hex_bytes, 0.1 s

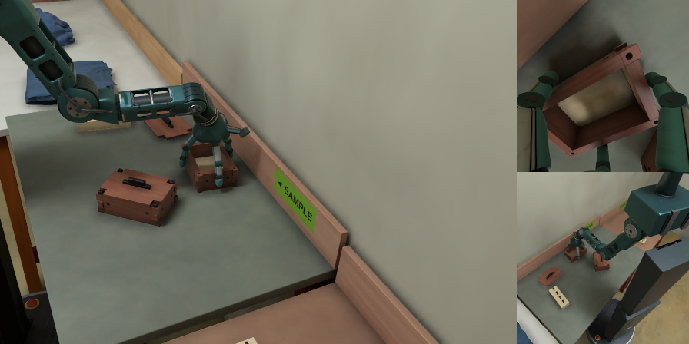R -77 823 1220, 0 100 0, -62 0 -78, 143, tips 0 -82 154, 67 39 154, -69 40 154. Base. Camera 860, 4 56 82, 100 -7 0

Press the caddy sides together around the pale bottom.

8008007CD800800800000800800800800800800800800800800800800
